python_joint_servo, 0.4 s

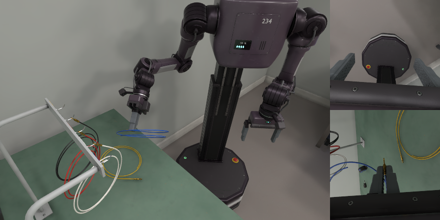R joints -32 4 51 128 -53 -32 -46, 378 -458 161, 78 -15 -60, -57 19 -80, 5. L joints -3 2 -31 119 -1 -115 32, 357 47 119, 0 0 -100, 0 -100 0, 110. Torso joints 793. Camera 1001 -313 741, -79 -3 -61, -5 100 2
right.servo_j([-0.560, 0.077, 0.893, 2.231, -0.918, -0.560, -0.801])
right.gripper.move(0.005)
left.servo_j([-0.059, 0.027, -0.547, 2.077, -0.016, -2.007, 0.560])
left.gripper.move(0.110)
torso.move(0.793)

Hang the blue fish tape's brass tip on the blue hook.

right.servo_j([-0.479, 0.059, 0.899, 2.288, -0.987, -0.649, -0.545])
right.gripper.move(0.000)
left.servo_j([-0.061, 0.028, -0.545, 2.075, -0.016, -2.003, 0.558])
torso.move(0.794)
